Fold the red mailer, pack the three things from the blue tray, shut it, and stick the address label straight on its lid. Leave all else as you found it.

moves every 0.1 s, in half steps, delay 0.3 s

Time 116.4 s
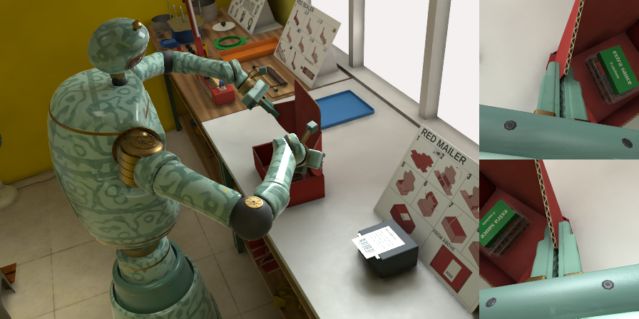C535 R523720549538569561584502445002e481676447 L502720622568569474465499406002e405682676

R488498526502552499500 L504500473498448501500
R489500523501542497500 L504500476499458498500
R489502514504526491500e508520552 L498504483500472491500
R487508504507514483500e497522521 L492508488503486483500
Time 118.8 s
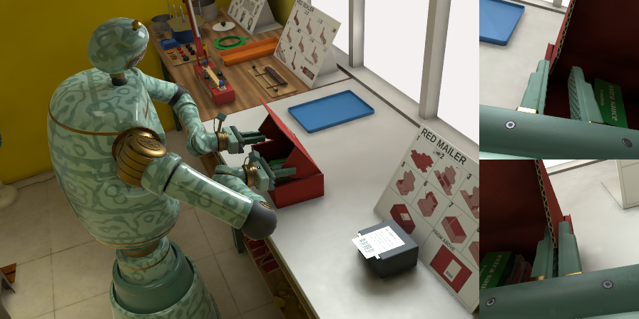C535 R509730555593520530531500405002e483702473 L487730607594518530530499405022e411709658

L490496556496500511500
L510492560497500517500e485444546
L536486554498502523506e505434540
L566480547502506535500e526424529
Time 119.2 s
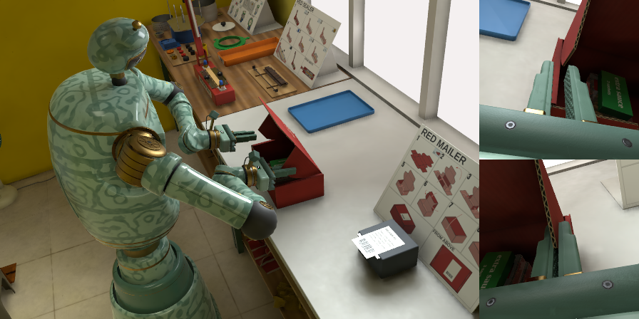C535 R509730555593520530531500405002e483701473 L480729613593522529530500405014e404704665

L585472545509510545500e544414520
L583458532514518551500e550406511
L570450519519526555520e554404500
L547438508523536560500
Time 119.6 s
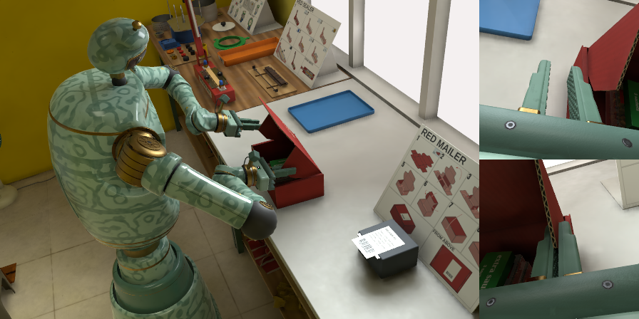C535 R509730555593520530531500405002e483702473 L491726625586542527527507404020e409688672

L525432501526542561530
L510428493523548560500
L499428485520552557500
L491428478516558555500
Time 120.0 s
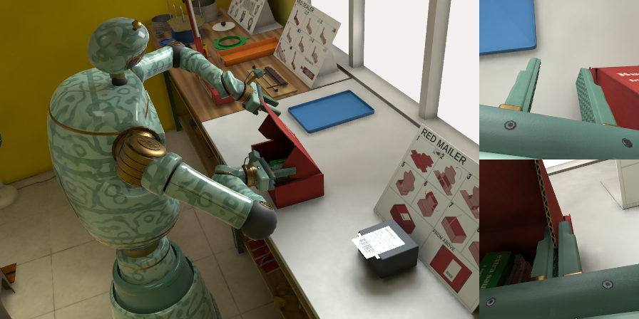C535 R509730555593520530531500405002e483702473 L504716630570568521504526403040e417672672

L487430471515560553500
L494442456513564547500
L506458441509568540500
L516470429506566535500
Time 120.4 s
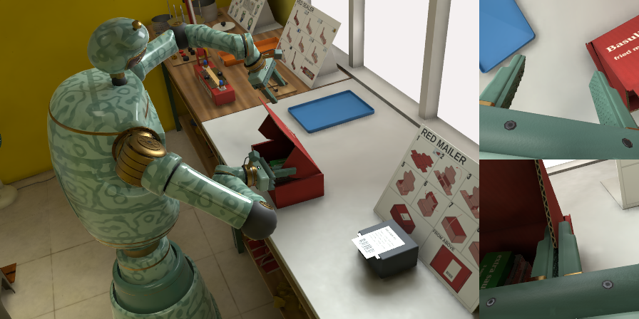C535 R509730555593520530531500405002e483702473 L505700627541591510454530416070e426654666

L521482418504558530500
L526498404500538522500
L528514394497516517500
L522522406497504508500
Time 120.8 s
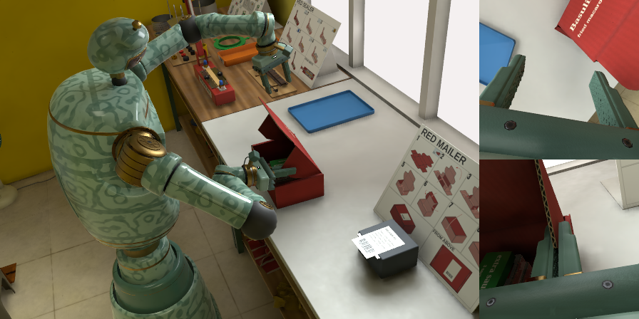C535 R509730555593520530531500405002e483702473 L507688612510599502410510458070e443645647

L511524428499500503500
L489524456
L470524481
L463530489
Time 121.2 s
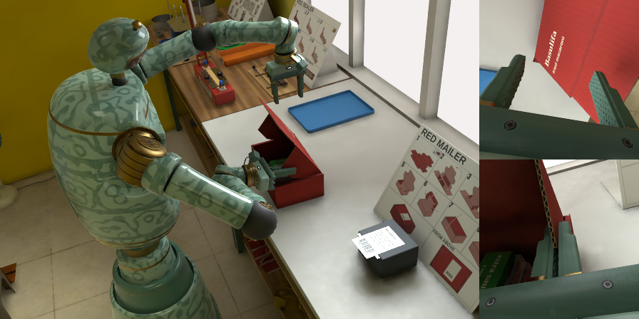C535 R509730555593520530531500405002e483701473 L512691591499600500405499470070e452646628

L463538489499500498497
L468548489500500500500
L474558493500500500495
L485566496
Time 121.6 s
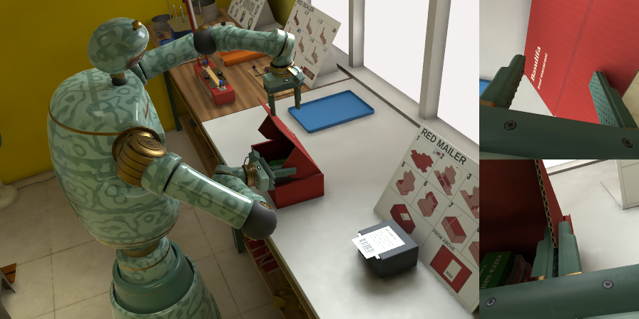C535 R509730555593520530531500405002e483702473 L506697586500600500405500469069e450649633

L496566502502498499495
L512554505501500497500
L521542507502500495492
L516524505
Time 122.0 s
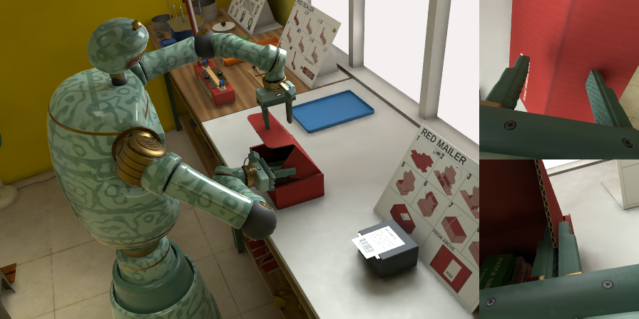C535 R509730555593519530531500405002e483702473 L502707585500600500405500470062e450654635

L504510503
hold
hold
hold
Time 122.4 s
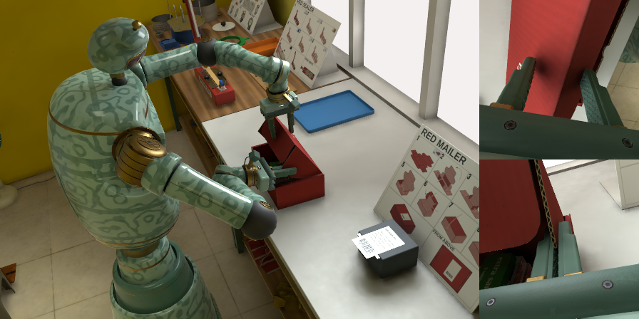C535 R509730555593520529530500405002e483702473 L504715585501600500405501469050e451660635

R497500499501498502520
R493500495500496500500
R477498489501498497500
R462498486504500494500
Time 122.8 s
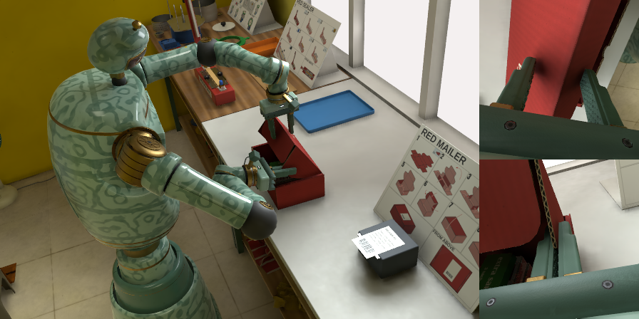C535 R509730555593520530530500405003e483701473 L504716585502600500405502469050e451660635

R456498484
R457498481e486516489
R473500478498500501500
R492500470497500504492 L501504502501500497500
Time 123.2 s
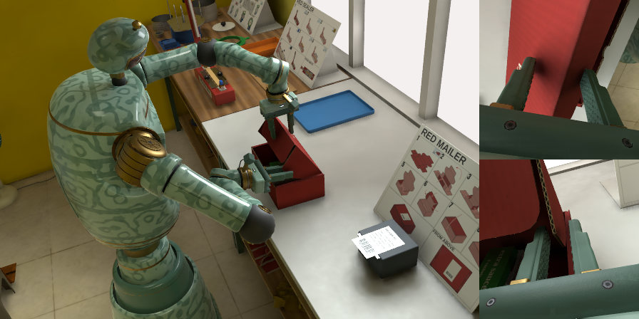C535 R503730552593518531531500405022e479705470 L504716585502600500405502469050e451660635

R510498457497500508500 L495508498504500489500
R524496445496500511503 L487516497506500481500
R532492439496500511500e503440436 L480524496509500473500
R537488432496500509500e501428430 L477530494511498468500
